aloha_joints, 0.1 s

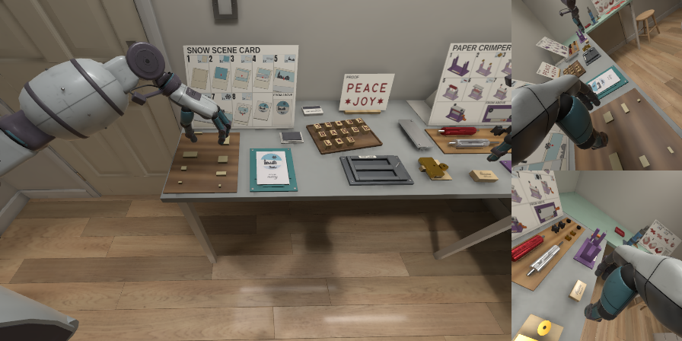R joints 134 57 -122 85 -117 82 -72, 809 -560 131, 1 -1 -100, 27 -96 2, 74, tips 22 11 153, 29 105 155, 6 105 155. L joints 69 63 -37 106 97 -74 -41, 650 314 113, -1 0 -100, -31 95 0, 66, tips 22 -15 153, 34 -101 155, 9 -101 154. Torso joints 431. Base. Head 17 51. Camera 211 22 559, 61 18 -77, 29 -96 0
[1.198, 1.103, -0.644, 1.857, 1.687, -1.292, -0.714, 0.55, 0.022, -0.015, 0.153, 0.034, -0.101, 0.155, 0.009, -0.101, 0.154, 2.342, 0.990, -2.131, 1.491, -2.044, 1.423, -1.260, 0.62, 0.022, 0.011, 0.153, 0.029, 0.105, 0.155, 0.006, 0.105, 0.155, 0.431, 0.000, 0.000, 0.000, 0.291, 0.882]

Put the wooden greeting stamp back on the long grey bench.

[1.199, 1.102, -0.645, 1.856, 1.686, -1.293, -0.713, 0.55, 0.022, -0.015, 0.153, 0.034, -0.100, 0.155, 0.009, -0.101, 0.154, 2.346, 0.991, -2.129, 1.495, -2.036, 1.433, -1.265, 0.62, 0.022, 0.011, 0.153, 0.029, 0.105, 0.155, 0.006, 0.105, 0.155, 0.431, 0.000, 0.000, 0.000, 0.290, 0.882]
